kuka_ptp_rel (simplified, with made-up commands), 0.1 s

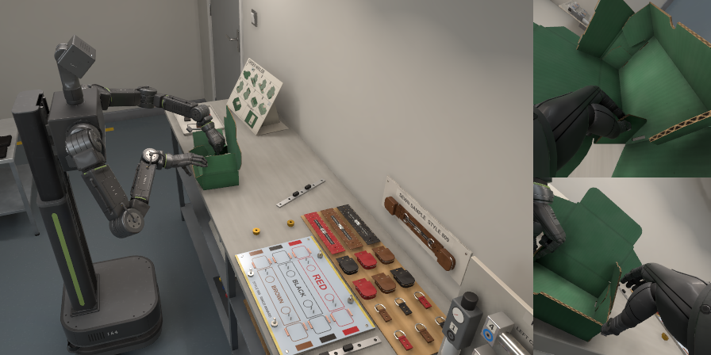R joints 17 33 -51 136 -29 -80 66, 466 -96 931, 60 5 -80, 80 -11 60, 73, tips 12 -4 105, 18 82 105, 3 82 105, -11 83 102, -23 81 89. L joints 68 38 -78 85 80 -49 -32, 590 101 870, 20 7 -98, -33 94 0, 0, tips 13 -34 104, 14 -43 105, 5 -38 53, -9 -36 47, -18 -35 43. Torso joints 701. Base. Camera 275 -1713 1947, 24 80 -55, 96 -29 1

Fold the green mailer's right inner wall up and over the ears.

R: GRIP(73.2)
